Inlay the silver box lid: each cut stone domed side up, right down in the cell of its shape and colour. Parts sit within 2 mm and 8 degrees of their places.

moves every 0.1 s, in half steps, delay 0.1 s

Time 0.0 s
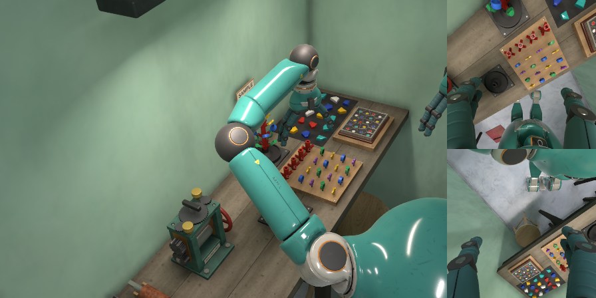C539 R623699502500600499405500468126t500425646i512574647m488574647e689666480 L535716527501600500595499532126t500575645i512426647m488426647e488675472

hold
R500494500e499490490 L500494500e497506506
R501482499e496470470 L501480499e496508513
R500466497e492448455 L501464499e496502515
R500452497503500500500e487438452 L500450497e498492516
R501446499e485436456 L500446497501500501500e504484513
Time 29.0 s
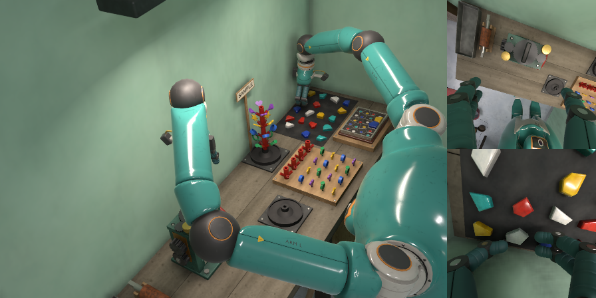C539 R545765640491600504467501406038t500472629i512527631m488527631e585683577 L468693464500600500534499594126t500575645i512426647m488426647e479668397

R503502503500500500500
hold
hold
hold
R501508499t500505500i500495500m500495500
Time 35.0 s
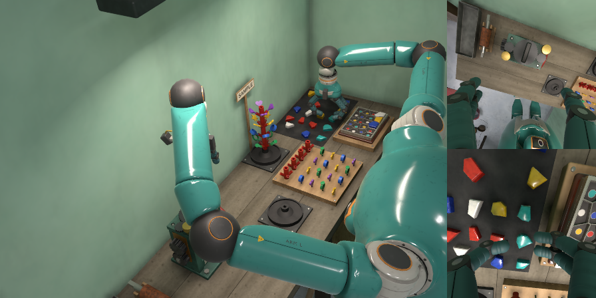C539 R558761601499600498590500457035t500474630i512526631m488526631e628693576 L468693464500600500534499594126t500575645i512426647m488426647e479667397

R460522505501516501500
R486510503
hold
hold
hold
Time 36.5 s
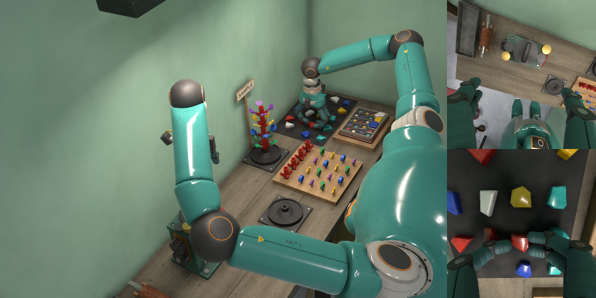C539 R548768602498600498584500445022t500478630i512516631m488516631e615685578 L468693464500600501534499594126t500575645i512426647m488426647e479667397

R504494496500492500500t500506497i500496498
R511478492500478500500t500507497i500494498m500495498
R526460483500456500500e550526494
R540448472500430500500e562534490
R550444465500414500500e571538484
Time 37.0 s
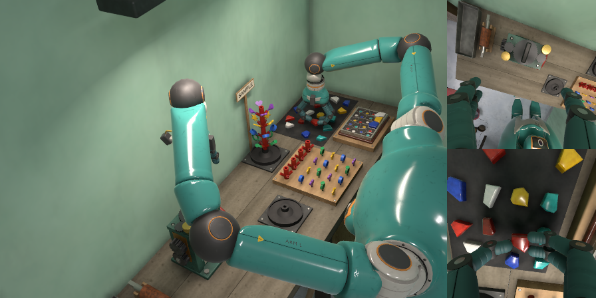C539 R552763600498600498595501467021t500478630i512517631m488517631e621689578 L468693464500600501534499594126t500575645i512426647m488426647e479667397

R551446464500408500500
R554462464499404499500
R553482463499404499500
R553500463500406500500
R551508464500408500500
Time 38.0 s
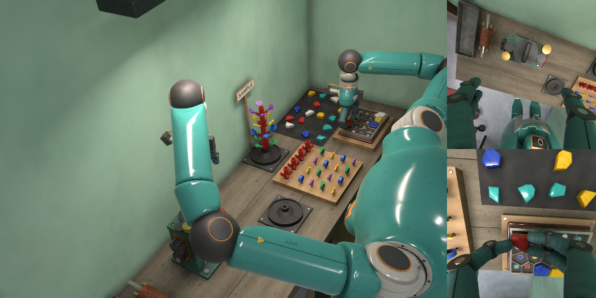C539 R575756584499600498547502588021t500478630i512517631m488517631e648705567 L468693464500600501534499594126t500575645i512426647m488426647e479668397

hold
R500502500499500499500
hold
hold
R500508500
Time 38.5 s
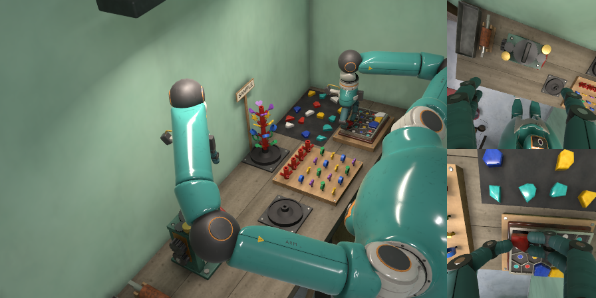C539 R575756584499600498546502589021t500478630i512517631m488517631e648705567 L468693464500600501534499594126t500575645i512426647m488426647e479668397

R500516500
R500518500
R500516500
R500510500503502500500
hold
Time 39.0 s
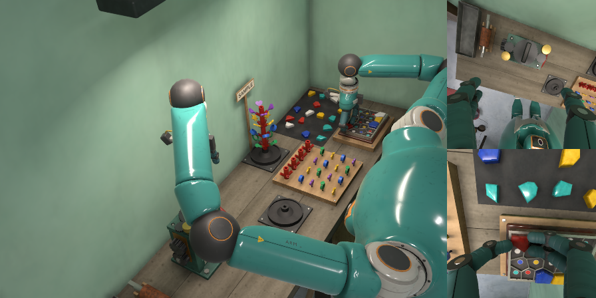C539 R575760584499600498547502588021t500478630i512517631m488517631e648705567 L468693464500600501534499594126t500575645i512426647m488426647e479668397

R500500500500500500500
R500500500
Rt500505498i500496498m500496498
Rt500502499i500498499m500499499
R500498500t500499500i500501500m500501500
Rt500498500i500502500m500502500
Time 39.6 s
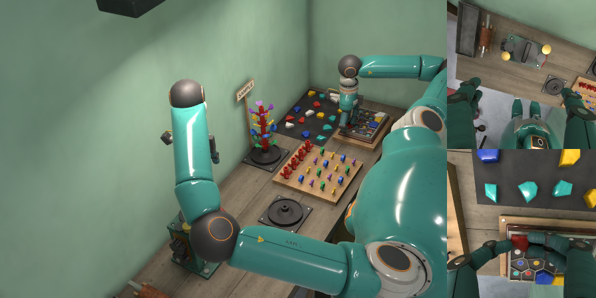C539 R575760584499600498547502588021t500478630i512517631m488517631e648705567 L468693464500600501534499594126t500575645i512426647m488426647e479668397

Rt500496500i500504500m500504500
Rt500496500i500507500m500507500
Rt500498500m500505500
hold
Rt500501499i500501499
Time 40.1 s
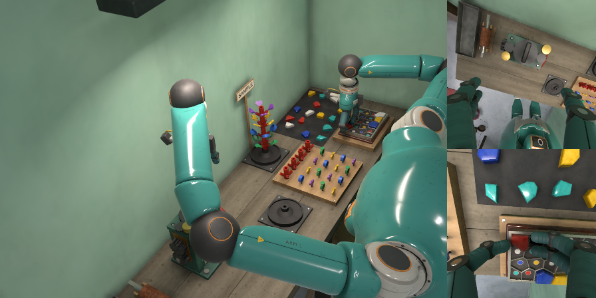C539 R575760584499600498547502588031t500474630i512522631m488523631e648705567 L468693464500600501534499594126t500575645i512426647m488426647e479668397

R494494508500502500500t500496500i500505499m500506499
R484486521500504500500
R467484543501510501500
R448488570501516501500i500502500m500502500
R437498587503518503500
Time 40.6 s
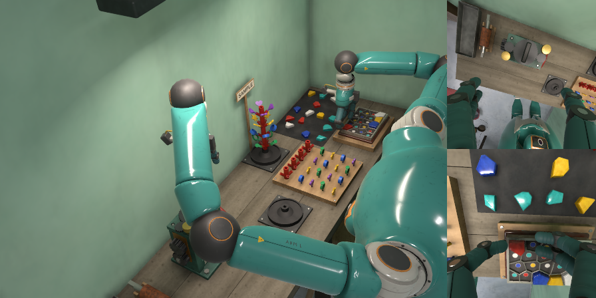C539 R571757589499600499550502586040t500471630i512528631m488528630e644703569 L468693464500600501534499594126t500575645i512426647m488426647e479668397

R432506591501520504500
R432520588501520504500
R437534581501518504500e403436524
R445540573503516503500e401426513
R458534557503512503500
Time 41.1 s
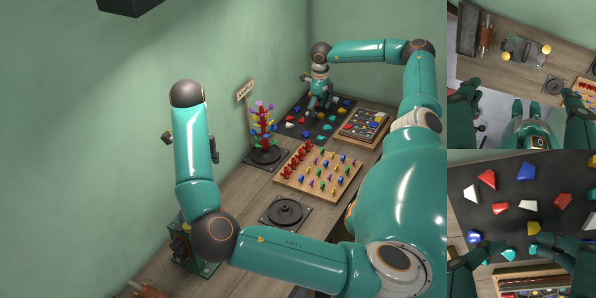C539 R554761612496600499565503576041t500470630i512528631m488529630e621691578 L468693464500600500534500594126t500575645i512426647m488426647e479668397

R474526539503508503500
R487514521
R497504506501502501500
R501500501
hold
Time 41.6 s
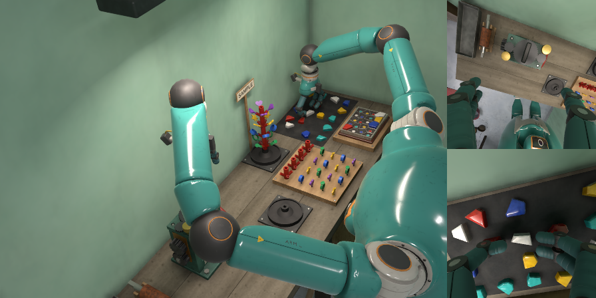C539 R547766621495600500570503571041t500470630i512528631m488529630e605680578 L468693464500600501534499594126t500575645i512426647m488426647e479668397

R500504500t500507500i500495500m500495500
R500512500
R501516499i500495500m500495500
R501510499i500495500m500495500
Ri500495500m500495500
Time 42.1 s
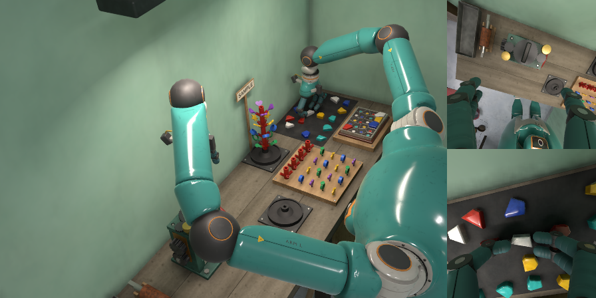C539 R548768621495600501571503571031t500476630i512524630m488524630e604679578 L468693464500600501534499594126t500575645i512426647m488426647e479668397

R500502500t500501500i500495500m500495500
Rt500497499i500495500m500501500
Rt500500499i500499500m500499500
Rt500502498i500499499m500499499
Rt500505499i500499499m500496499
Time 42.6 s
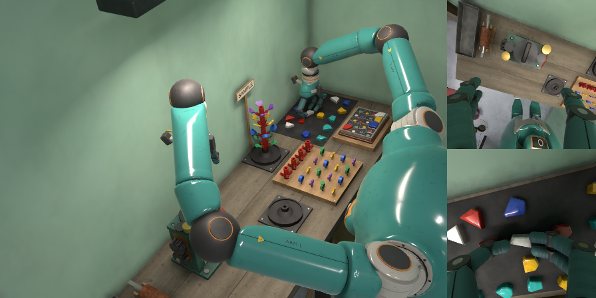C539 R548769621495600501571503571028t500475629i512518631m488522631e604679578 L468693464500600501534499594126t500575645i512426647m488426647e479668397

Rt500506498i500497498m500496498
hold
R500500500t500506498i500496498m500495498
R500500500500502500500
R506490497500512500500
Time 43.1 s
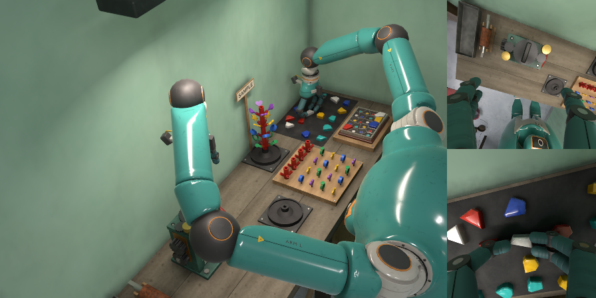C539 R548769621495600501571503571027t500476630i512519630m488521630e604679578 L468693464500600501534499594126t500575645i512426647m488426647e479668397

R513478493499526499500
R524464485497552500500
R537450478497580500500
R547446477496598499500
R551448475497606497500e561534488
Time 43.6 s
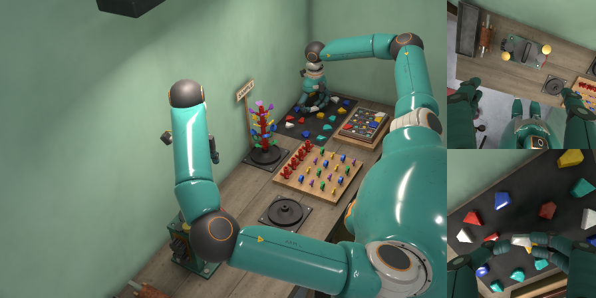C539 R552761618495600500592504540027t500476630i512519630m488521630e618690579 L468693464500600501534499594126t500575645i512426647m488426647e479668397

R551462472497608497500e555524485
R551482472497610497500e551522484
R551496472497612497500e545520484
R551500472497610497500e544518482
R551500472500610497500
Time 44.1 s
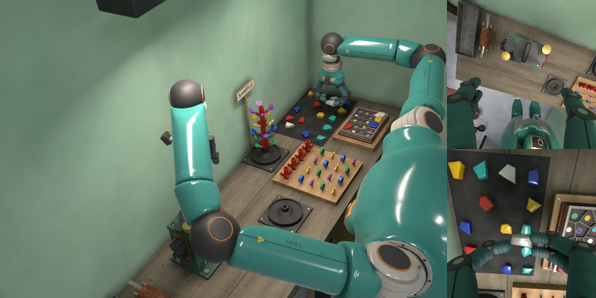C539 R566753611498600500583501444027t500476630i512519630m488521630e633698575 L468693464500600501534499594126t500575645i512426647m488426647e479668397

R551502472500610497500
R551506472500608497500
R550512474500608497500
R543514478500592497500
R531512483500566497500
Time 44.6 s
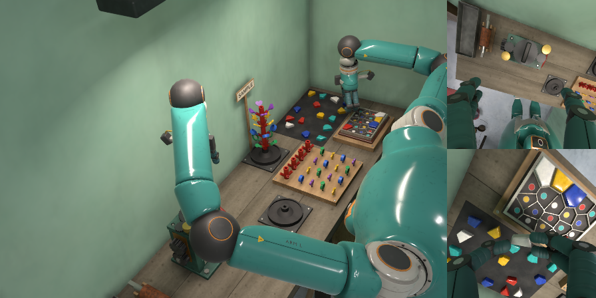C539 R581754603501600499496499400027t500476630i512519630m488521630e645704569 L468693464500600501534499594126t500575645i512426647m488426647e479668397

R516508490500538497500
R506504497
hold
R500500500500500500500
hold
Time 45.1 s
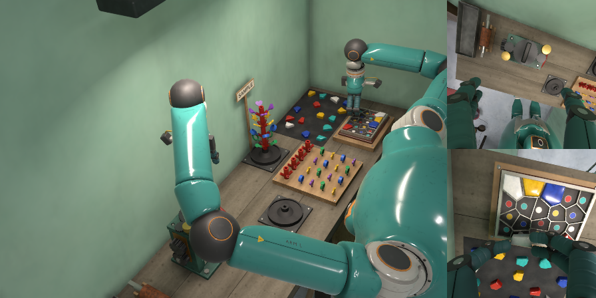C539 R585756601503600498464499407027t500476630i512519630m488521630e649705566 L468693464500600501534499594126t500575645i512426647m488426647e479668397

hold
R500508500501500501500
R500516500503500500500
R500518500
R501516501
R501510501
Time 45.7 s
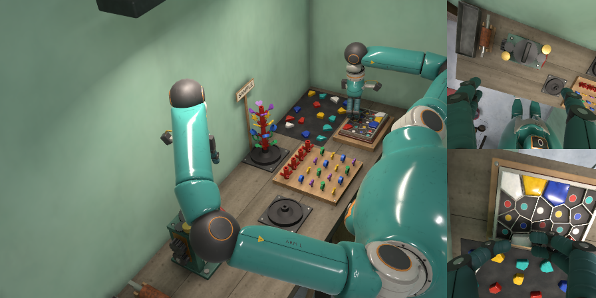C539 R585759601503600500464501407027t500476630i512519630m488521630e649706566 L468693464500600501534499594126t500575645i512426647m488426647e479668397

hold
hold
Rt500505498m500496499
R497498500t500502500i500499500m500499500
Rt500499500i500501500m500501500
R500498500t500498500i500503500m500503500
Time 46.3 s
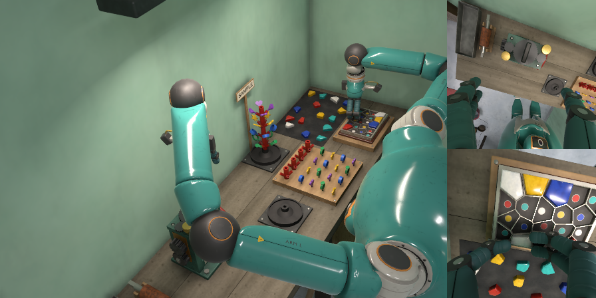C539 R585760601503600500464501407027t500476630i512519630m488521630e649706566 L468693464500600501534499594126t500575645i512426647m488426647e479668397

Rt500496500i500504500m500504500
Rt500497499i500506500
Rm500502500
Rt500502499i500501500m500499500
R497494506501502501500t500501500i500501500m500500501
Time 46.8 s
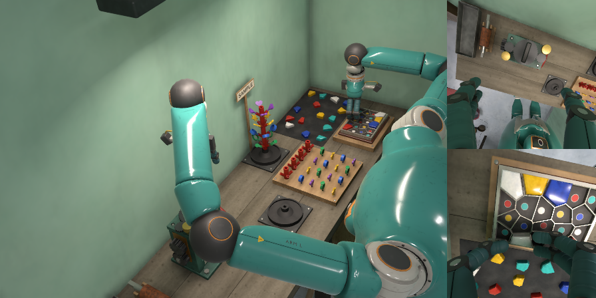C539 R585760601503600499464501407035t500472630i512525630m488525630e649706566 L468693464500600501534499594126t500575645i512426647m488426647e479668397

R491484517501504501500t500501500m500500501
R484486535500506503500m500501500
R477498553499510504500
R472520563499512504500
R471538565500512503500e452484528
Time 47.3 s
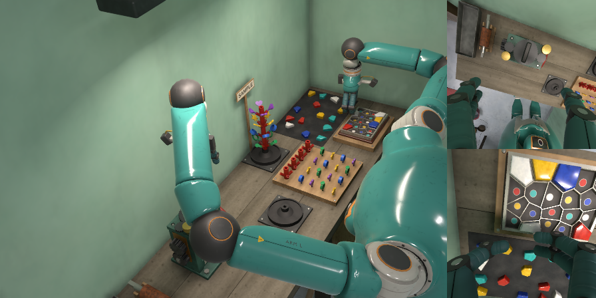C539 R582758608501600499460499409035t500474629i512525631m488525631e645705569 L468693464500600501534499594126t500575645i512426647m488426647e479668397

R475542555500510503500
R484532538500506503500
R490518521
R497508506501502501500
R500502500
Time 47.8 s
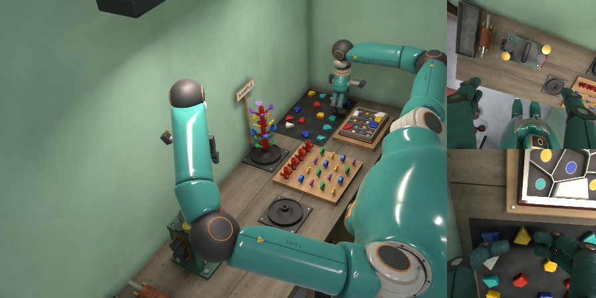C539 R576766621498600498453497412035t500474629i512525631m488525631e635702574 L468693464500600501534499594126t500575645i512426647m488426647e479668397

hold
Rt500501500i500499500m500499500
R500506500t500505500i500495500m500495500
R499514499
R499514499t500504500i500495500m500495500
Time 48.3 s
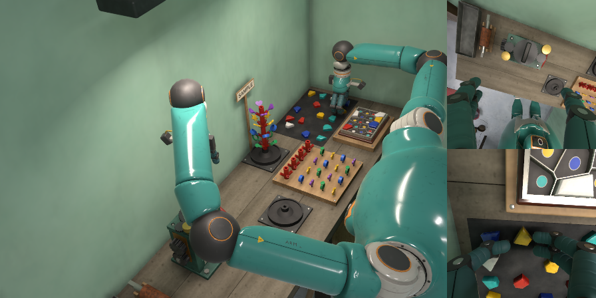C539 R576768621498600499452498412030t500476629i512523631m488523631e635703574 L468693464500600501534499594126t500575645i512426647m488426647e479668397

Rt500502500i500495500m500495500
R500502500t500502500i500495500m500495500
Rt500503500i500495500m500495500
Rt500501500i500498500m500495500
Rt500499500i500501500m500495500
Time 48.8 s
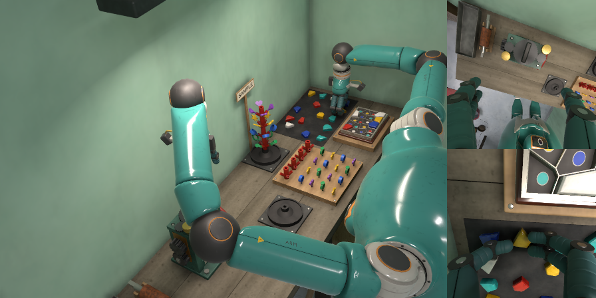C539 R575769621498600499452498412020t500479630i512517631m488516631e635703574 L468693464500600501534499594126t500575645i512426647m488426647e479668397

Rt500501499i500499499m500499499
R501500499t500503499i500497499m500499499
R504486490500512500500
R507470479500526500500t500503499
R509454461500548500500t500504498
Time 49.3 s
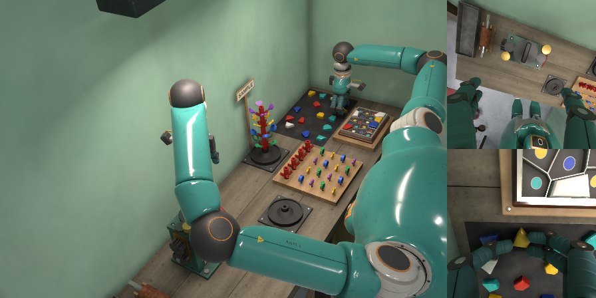C539 R576767619498600499447498415020t500479630i512517631m488514631e636703574 L468693464500600501534499594126t500575645i512426647m488426647e479668397

R514444445500566500500i500496498m500498499
R518446438500576500500
R519454437499578499500t500505498i500495498
R516476437499578499500t500505497i500495497m500497498
R515496441499576501500t500506497
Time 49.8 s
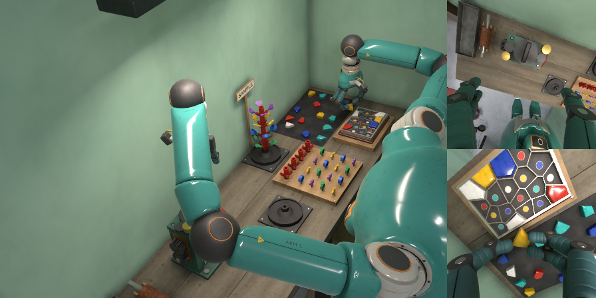C539 R581754604499600500407499463020t500479630i512517631m488515631e646704569 L468693464500600501534499594126t500575645i512426647m488426647e479668397

R513512454499558501500
R509518469497538500500
R503512486499520499500
R500504497
hold
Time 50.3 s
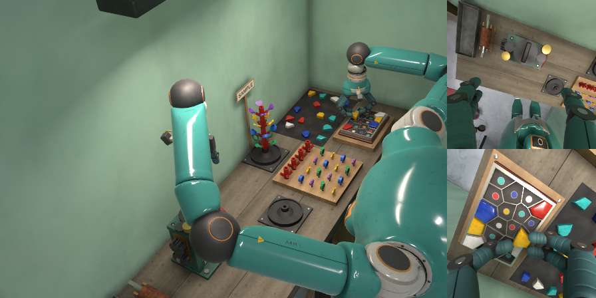C539 R583756595499600499400499502020t500479630i512517631m488515630e651707564 L468693464500600501534499594126t500575645i512426647m488426647e479668397

hold
R499508501
R499516501499500499500
R499518501
R500518500
hold
